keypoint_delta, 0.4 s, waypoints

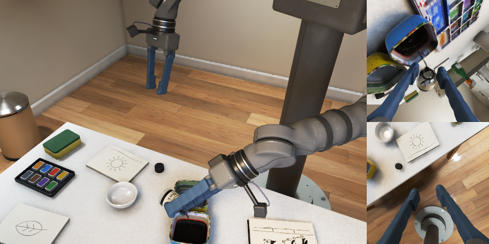R -82 496 831, -15 96 -25, -65 10 75, 37. L -14 586 463, -77 63 -9, -46 -65 -60, 39. Camera 671, 0 60 80, 100 1 0

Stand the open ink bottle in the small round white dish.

R500500500500500500500500500 L497492506524532516491483465
